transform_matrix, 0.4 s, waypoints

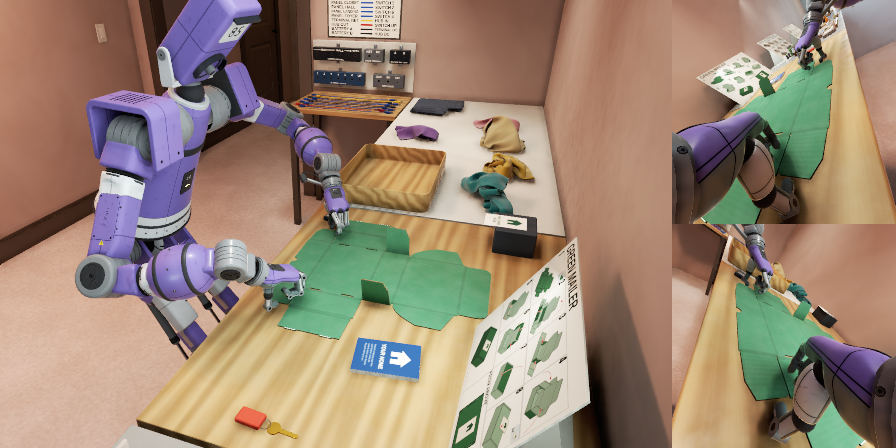R 419 -183 2, 10 14 -99, 56 81 17, 30, tips 15 16 107, 16 78 108, 6 44 74, -10 40 66. L 414 179 2, 10 -14 -98, -57 80 -18, 30, tips 15 -16 107, 16 -78 108, 6 -44 74, -10 -40 66. Base. Camera 843 -1032 701, -29 84 -46, 94 33 -1
right matrix: -0.826 0.556 0.098 0.419 0.564 0.814 0.140 -0.183 -0.002 0.171 -0.985 0.002; gripper: 0.030; thumb: 0.015 0.016 0.107; index: 0.016 0.078 0.108; middle: 0.006 0.044 0.074; ring: -0.010 0.040 0.066
left matrix: -0.812 -0.575 0.102 0.414 -0.584 0.799 -0.142 0.179 0.000 -0.175 -0.985 0.002; gripper: 0.030; thumb: 0.015 -0.016 0.107; index: 0.016 -0.078 0.108; middle: 0.006 -0.044 0.074; ring: -0.010 -0.040 0.066
base: 0.000 0.000 0.000

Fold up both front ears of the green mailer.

right matrix: -0.826 0.556 0.098 0.419 0.564 0.814 0.140 -0.172 -0.002 0.171 -0.985 0.001; thumb: 0.015 0.015 0.106; middle: 0.006 0.044 0.075; ring: -0.010 0.040 0.067
left matrix: -0.812 -0.574 0.102 0.415 -0.583 0.800 -0.141 0.168 0.000 -0.174 -0.985 0.001; thumb: 0.015 -0.015 0.106; index: 0.016 -0.078 0.107; middle: 0.006 -0.044 0.075; ring: -0.010 -0.040 0.067
